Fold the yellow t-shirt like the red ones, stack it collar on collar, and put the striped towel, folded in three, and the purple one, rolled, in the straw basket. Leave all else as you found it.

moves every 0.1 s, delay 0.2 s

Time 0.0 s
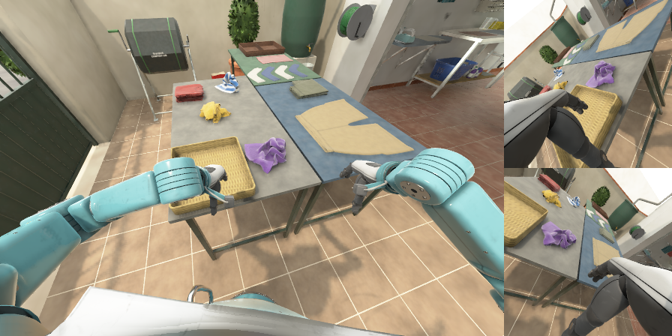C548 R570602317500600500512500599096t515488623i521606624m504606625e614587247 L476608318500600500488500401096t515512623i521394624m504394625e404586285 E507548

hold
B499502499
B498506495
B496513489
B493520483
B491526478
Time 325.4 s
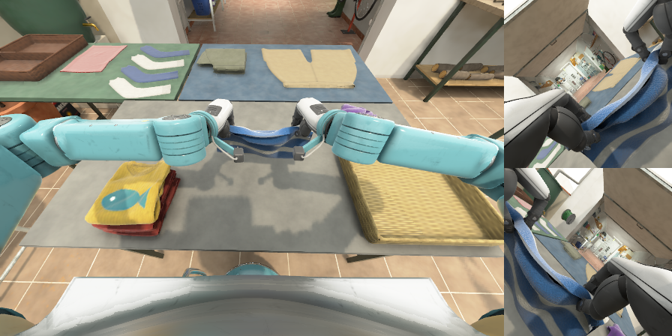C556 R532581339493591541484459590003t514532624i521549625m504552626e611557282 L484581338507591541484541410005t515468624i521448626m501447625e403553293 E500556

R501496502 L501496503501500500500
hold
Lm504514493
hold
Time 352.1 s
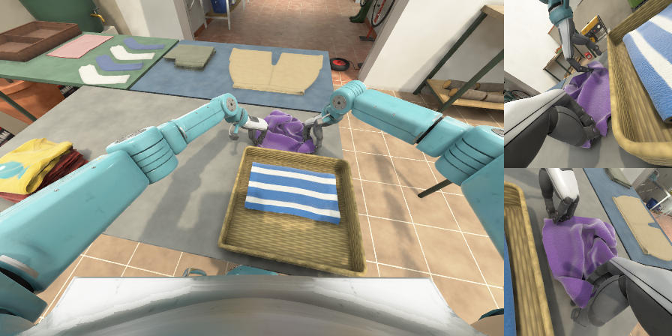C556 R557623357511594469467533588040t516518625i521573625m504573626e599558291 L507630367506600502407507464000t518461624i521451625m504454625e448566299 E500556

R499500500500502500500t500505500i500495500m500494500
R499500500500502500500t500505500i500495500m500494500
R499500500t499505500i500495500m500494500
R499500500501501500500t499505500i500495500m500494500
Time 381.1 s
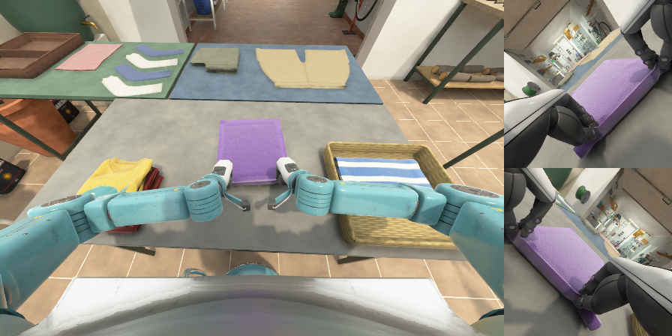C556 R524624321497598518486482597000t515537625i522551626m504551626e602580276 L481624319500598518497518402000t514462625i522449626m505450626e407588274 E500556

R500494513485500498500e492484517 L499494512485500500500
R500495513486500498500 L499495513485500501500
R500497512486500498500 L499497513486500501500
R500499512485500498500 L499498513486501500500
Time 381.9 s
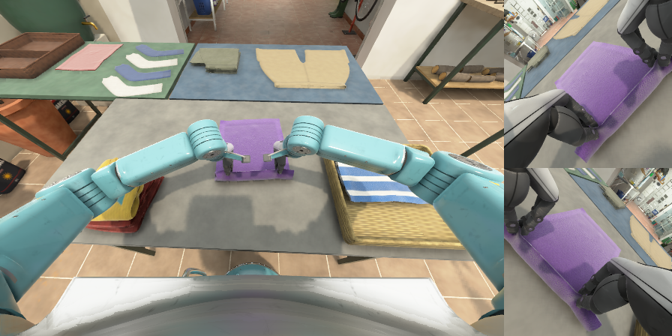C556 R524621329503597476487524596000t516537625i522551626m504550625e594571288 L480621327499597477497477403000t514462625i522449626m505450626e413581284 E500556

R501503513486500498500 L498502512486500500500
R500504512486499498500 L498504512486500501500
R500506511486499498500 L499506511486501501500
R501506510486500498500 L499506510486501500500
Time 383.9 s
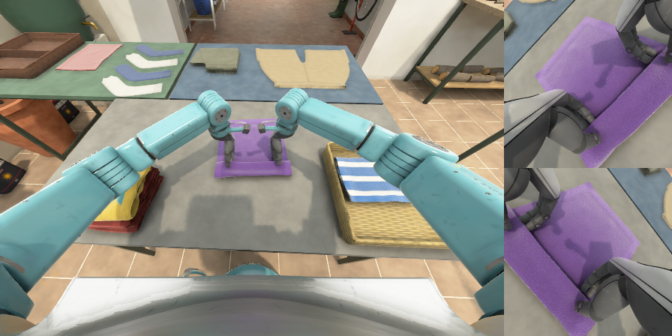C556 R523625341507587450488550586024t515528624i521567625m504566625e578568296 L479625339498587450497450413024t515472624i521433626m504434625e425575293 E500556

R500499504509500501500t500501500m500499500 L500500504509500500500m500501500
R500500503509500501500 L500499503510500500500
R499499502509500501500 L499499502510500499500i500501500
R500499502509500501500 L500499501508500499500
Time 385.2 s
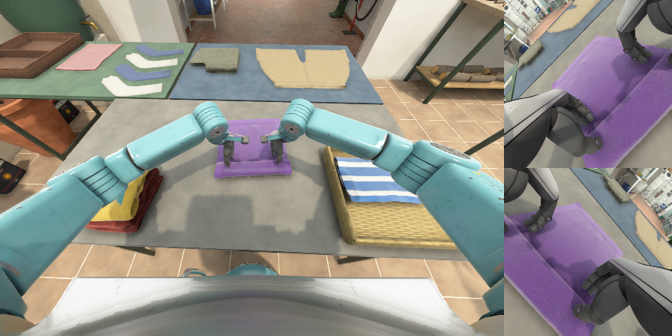C556 R523624343504596473487527595036t515521624i521573625m504572625e587569293 L479624341499596473497473404037t515479624i521427625m504427625e418578289 E500556

R501498492505500501500 L500499492505500500500
R500498491506500500500 L501499491506500500500
R500499491506500500500t500499500 L501499491506500499500t500501500
R501501491506500501500 L500500491506500499500
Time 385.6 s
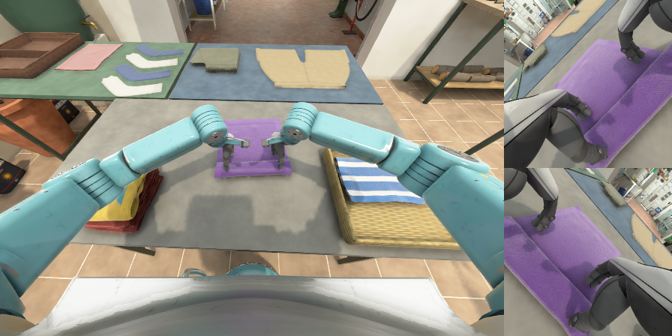C556 R523623340503597478487522597061t515509624i521585625m504585625e590570291 L479623338499597478497478403062t515491624i521415625m504415625e416579288 E500556

R501502491507500501500 L500502491507500500500
R501503492508500501500 L500503491508500500500
R500503492509500501500 L500503492508500500500
R500504493510500502500 L500504494510500500500
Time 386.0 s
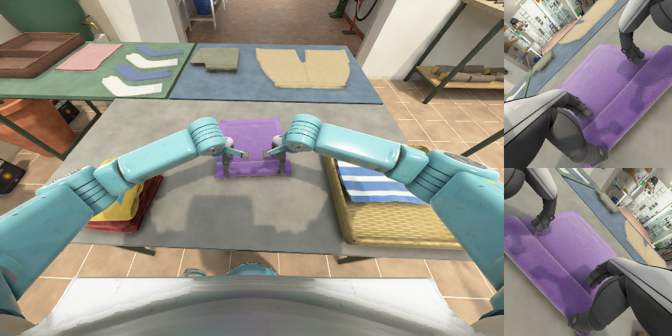C556 R524623337502599487487513598063t515508624i521585625m504586625e593571288 L480623335499599488497488401063t515492624i521414625m504415625e413581285 E500556

R500505494511499502500e508505491 L501505495511500500500
R501506496511499501500 L500506496512500499500
R500506497511500501500 L500506496512500499500e493505491
R500507497510500502500 L500506497511500500500
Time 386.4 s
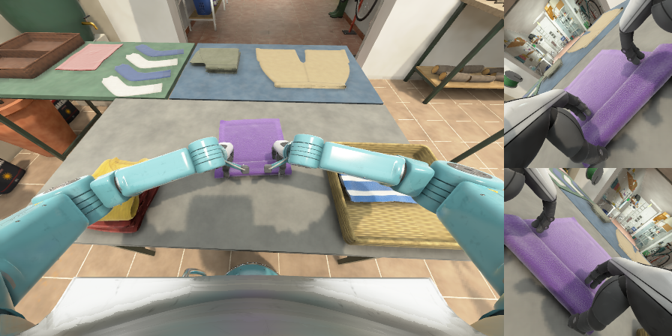C556 R524625334500600502486498599063t515508624i521585625m504586625e597574284 L480625332499600502497502400063t515492624i521414625m504415625e410584281 E500556

R500506497509500502500 L500506498509500500500
R501504499507500501500 L501505499506500500500
R500502499504500500500 L500503499503500500500
R500501500
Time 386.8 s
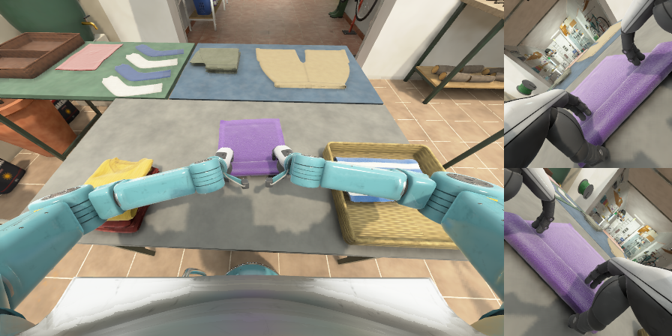C556 R524627334497599517486483598063t515508624i521586625m504586625e599578280 L480627332500598518497518402063t515492624i521414625m504415625e408586277 E500556

L500500500501500500500
hold
hold
R500501500t500504500i500497500m500497500 Lt500496500i500503500m500503500
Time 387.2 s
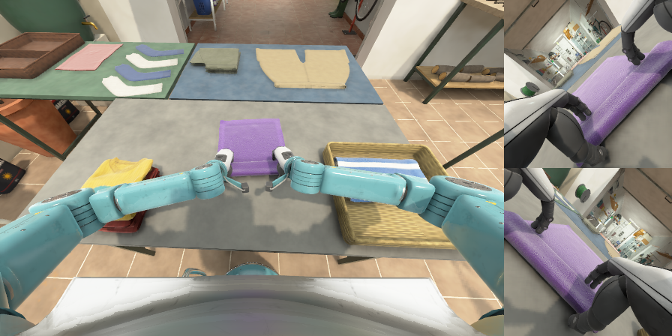C556 R524628334497598520486479597063t515508624i521586625m504586625e599579279 L480628332500598521497521402063t515492624i521414625m504415625e408587276 E500556

Rt500509500i500491500m500492500 L500501500499500500500t500491500i500508500m500508500
R500501500t500513500i500488500m500488500 Lt500487500i500512500m500512500
R500501500499500500500t500512500i500488500m500488500 L500501501t500488500i500512500m500512500
Rt500510500i500488500m500488500 L500501501499500500500t500490500i500512500m500512500
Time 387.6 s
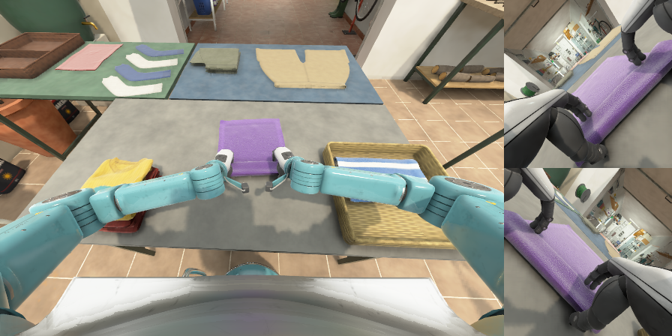C556 R524628334497598520486480597053t515513624i521581625m504581625e599579279 L480628332500598520497520402053t515487624i521419625m504419625e408587276 E500556

R500501501t500509500i500488500m500488500 Lt500491500i500512500m500511500
Rt500509500i500495500m500495500 L500500500500500500500t500491500i500505500m500505500
R500500500501500500500t500503500i500495500m500495500 L500501500502500500500t500497500i500505500m500505500
R500500500502500500500t500504500 Lt500496500
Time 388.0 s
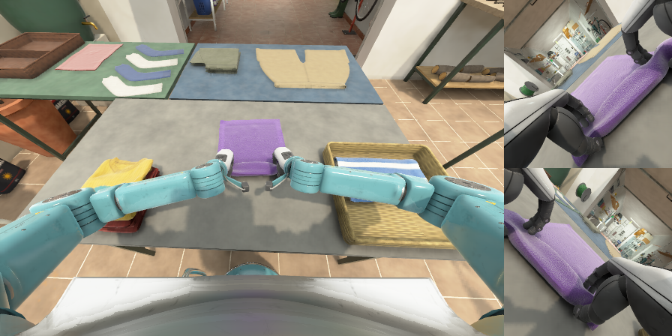C556 R524628334497598519486480597027t515524624i521567626m504567625e599579279 L480628332500598520497520402028t515476624i521433626m504433625e408587277 E500556

R500501499503500500500t500506498i500494499m500497499 L500501500502500500500t500494499i500505499
R500501498503500501500t502520494i499486496m500493497 L500500498503500499500t502480494i499514495m500506497
R500501497503500501500t503530489i499480493m501489496 L500500497503500499500t503470489i499520493m500510496
R500501497503500500500t502522492i499485494m501492497 L500501496503500500500t502478492i499514495m500508497
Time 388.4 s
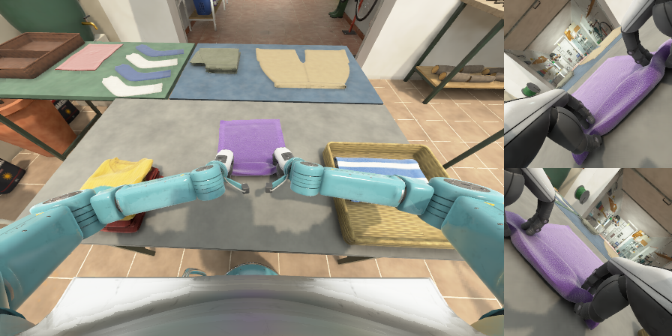C556 R524628334497597523486477596020t515529624i521564625m504564625e599579279 L480628332500597523497523403021t515472625i521437625m505436625e408587276 E500556

R501501496504500500500t500514495i500490496 L500502496504500501500t500490497i500508498m500504499
R501501496504500501500t499508498i500493498m500497500 L500502495505500500500t500494498i500506498m500501500
R500500496504500501500t499504499i500495499m500499500 L500502495504500500500t499498499i500504499m500501500
R500500497503500500500t498502500i500496499 L500502497503500500500t499499500i500503499m500501500
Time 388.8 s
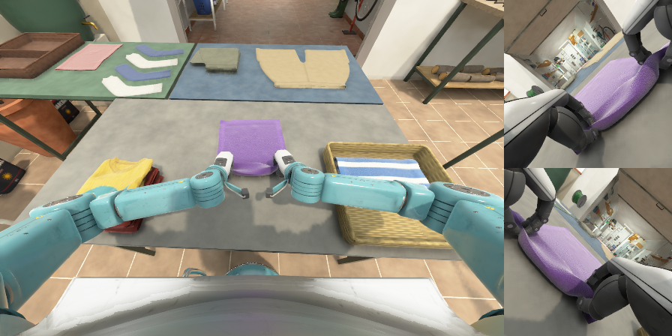C556 R524628332496596528487472595007t518537622i521559624m505559624e600581277 L480628331501596528497528404005t517461622i521442624m504441624e407588274 E500556

R500501499502500500500t498501500i500497499m500498500 Lt499501501i500502500m500501501
Rt498500500m500499500 Lt499502501i500501500m500500501
Rt498500500i500498500 Lt499502501
Rt498500500i500499500 L499501500i500501500
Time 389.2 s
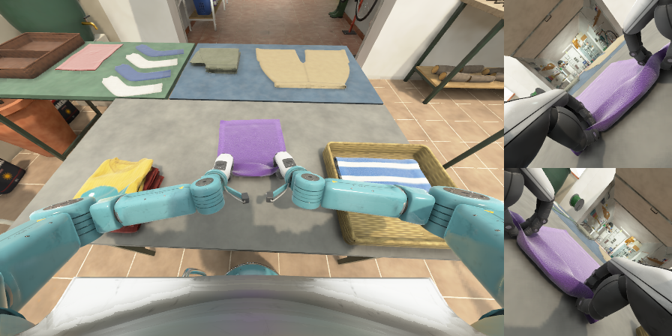C556 R524628332496595531487468594010t517535623i521559625m505560625e600582276 L480628330501595532497532405008t516464623i521442624m504440625e407590273 E500556

Rt498500500
Rt499500500 Lt499500500
Rt499500500
Rt499500500 Li500500501
R500500500501500500500t499504499i500498499 L500501500t500496499i500502500m500501500
R500499499502500500500t500508498i500495499m500497499 L500501499502500500500t500492498i499505499m500503500
R500500497503500500500t500510497i499494498 L500500498503500500500t501490497i499506498m500504499
R500500497503500501500 L500501497503500500500
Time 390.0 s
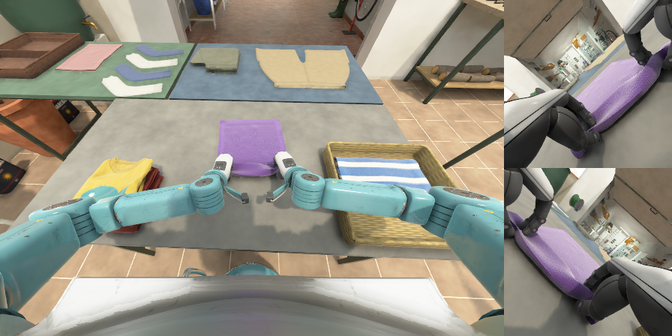C556 R524628332496595532487468594012t516532624i521559625m505560625e600582275 L480628330501595532497532405010t515467624i521443625m504440625e407590273 E500556

Rm500497499 L500501498502500500500t500492498i500507498
hold
hold
Lt500493498m500504499
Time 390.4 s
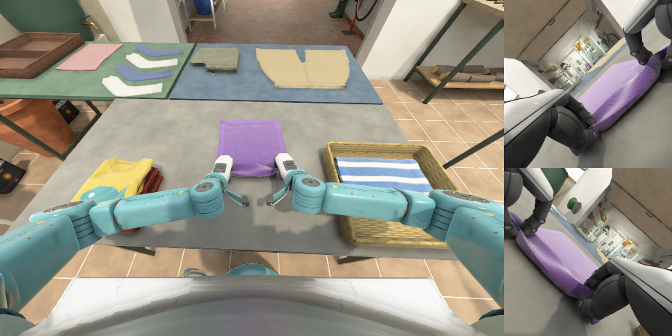C556 R524628331495593535487464593009t516535623i521558625m504559625e601583274 L480628329501593536497536407006t516463623i521443625m504441625e407590272 E500556

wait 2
R500499500499500499500 L500500500498500500500i499508497
R500498501497500499500 L500498501496500500500
R500496503494500499500 L500496503494501500500t500492497m500504498
R500494504491500499500e499488512 L500494505491500501500
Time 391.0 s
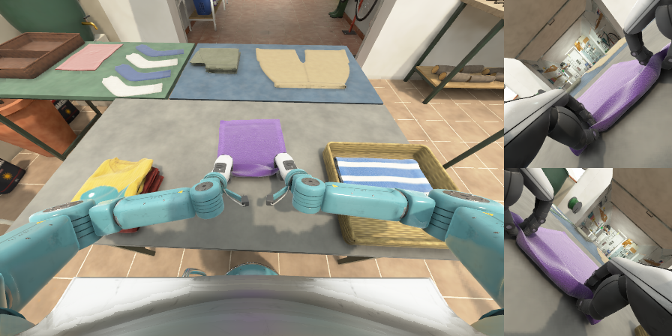C556 R524628331495594534487466593008t516535623i520558625m504559625e601583274 L480628329501594534497534406005t516463623i521443625m504442625e407590272 E500556

R500493506488500498500 L499492507488500501500t500492498
R500493507486500498500 L500492508486500500500e504487516
R500493507485500498500 L500492508486500500500
R500494507486500498500 L500492509486500501500
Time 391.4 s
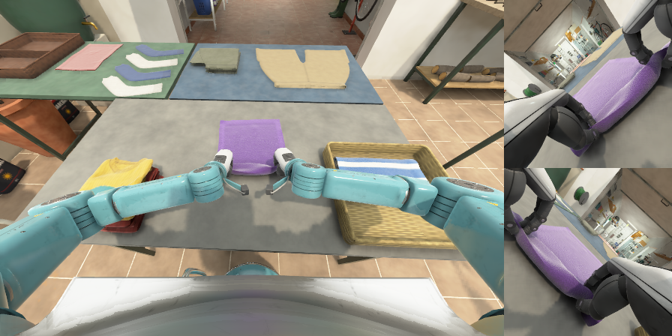C556 R524626332498598520486480597008t516534623i520558624m504558625e600579279 L480625330500598521497521402004t516463623i521444625m504443625e407588275 E500556

R499495508486500498500 L500494509485500501500
R499497508485500498500 L500495510485500500500m500503499
R499497509485500498500 L499496510486500500500
R500498509486500498500 L499497510486500501500
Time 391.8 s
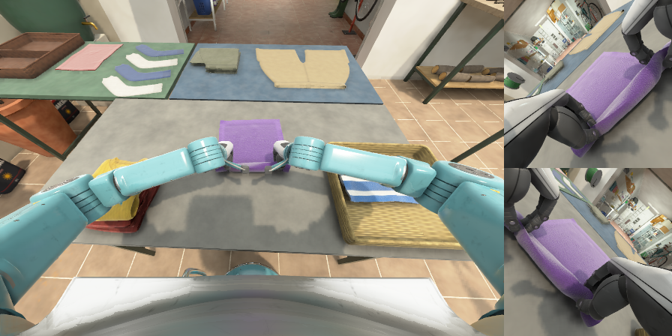C556 R523624335500600499486501599008t516534624i520557624m504558624e597574284 L480623333500600499497499400004t516463624i521444625m504443625e410583282 E500556

R500499509486500498500 L500498510486500501500
R500500509486500498500 L500499511485500500500i500507498m500503499
R499500510486500498500 L500500511485500500500
R499501509485500498500 L499501511486500501500t500490497
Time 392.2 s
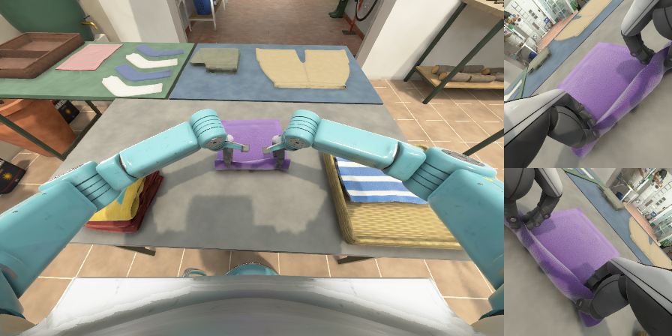C556 R523623338503598478486522597008t516534624i520557624m504558624e592570290 L479622337499598478497478403004t516463624i520445625m504444625e415579287 E500556

R499501509486500498500 L499503511486500501500i500507498
R500502509486500498500 L500503511486500500500
R500503510486501498500 L500504510486500500500
R499505509486501498500 L499505509486500501500m500503499
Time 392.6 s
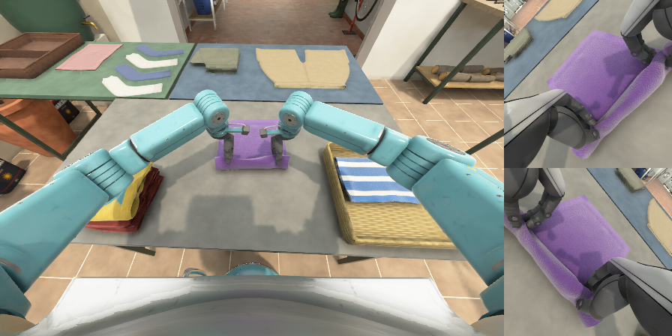C556 R523623341506591458487542590008t516534624i520557624m504558624e584568294 L479622341498590457497457410004t516464624i521446625m504445624e422575292 E500556

R499504508488500498500 L499504508488500501500
R500503506490500498500 L500504507490500501500t500489496
R500502504493500499500 L500503505493500500500
R500502503495500499500 L500502503495500500500
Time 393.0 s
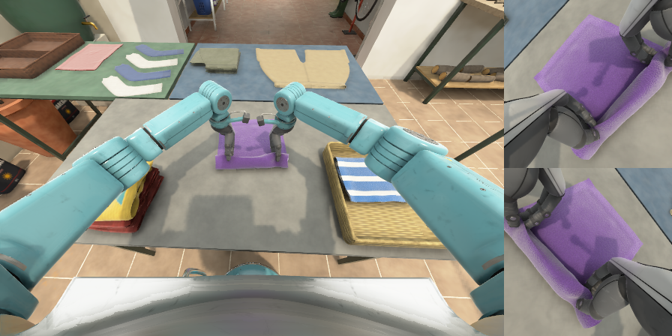C556 R523624343508580441489559580008t516534624i520557624m504558624e572565298 L479623344498580441497441420004t516464625i521446625m504445624e431571296 E500556

hold
R500500500 Li499507498
hold
hold
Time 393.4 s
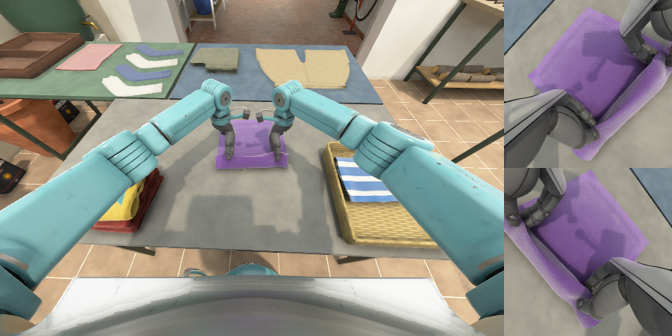C556 R523625344509576436490565576008t516534624i520557624m504558624e566564300 L479624344498576436497435424004t516464624i521446625m504446624e437569298 E500556

hold
R500499503504500501500t500507498i500497499m500499500 L500499503504500500500t501490497i500504498m501501500
R500497506508500502500t500499500i501504501m500505501 L500497505508500500500t500499499i500496500m500494501
R500497507510500502500t499492501i501511501m500511501 L499497505510500500500t500509500i500487500m500487501
R499498507510500501500t499489501i500512501m500512501e513498499 L499499505510500499500t499512500i500485500m500485500
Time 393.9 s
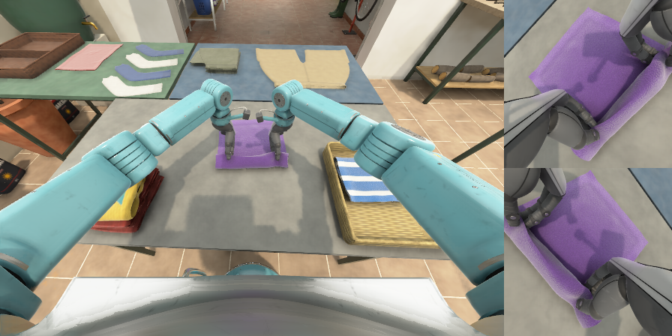C556 R523625345509578438489563577008t516534624i520557624m504558624e567564300 L479624345497578437497437422004t515464624i521446625m504446624e436569298 E500556

R500499508510500501500t499489500i500511500m500509500 L499499506510500499500t500513500i500486499m500489500
R500498508510500501500t500494500i500505500m500504500 L500499506510500500500t500507500i500493500e487501497
R500499506510500502500t500498500 L500499506510500500500
R500499505510500502500i500499500 L500499506510500499500
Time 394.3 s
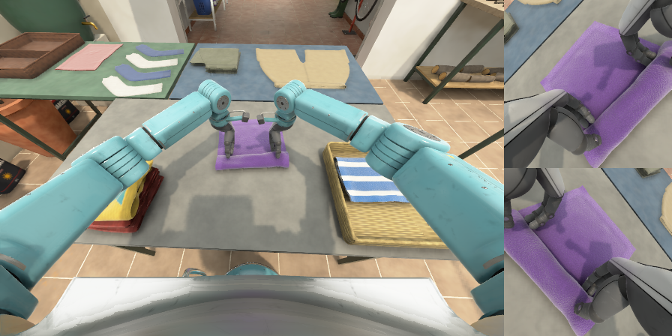C556 R523624348507586450488550586029t515525624i521569625m504570626e573564299 L479623348498586450497450414028t515474624i521432625m504431625e431571296 E500556

R500498505510500501500 L499500506510500499500
R500498505510500501500 L499500506510500500500
R500498504510500502500 L499499505510500500500
R500499504509500502500 L500499503510500499500
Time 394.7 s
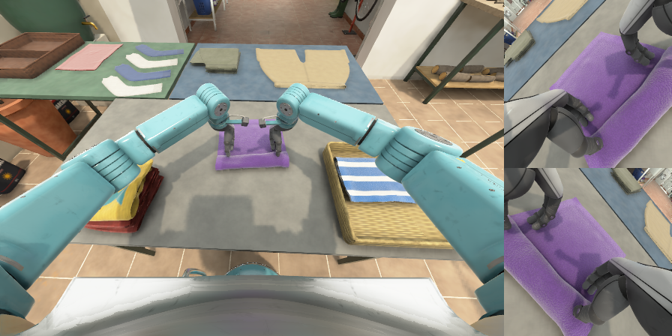C556 R523623352505594465487535593033t515523624i521570625m504571625e579565297 L479623351499594465496465407033t515477624i521429625m504429625e425572295 E500556

R500500504506500501500 L500500503507500500500
R499501504503500500500 L500501503
R500501503 L500500503
R500500502
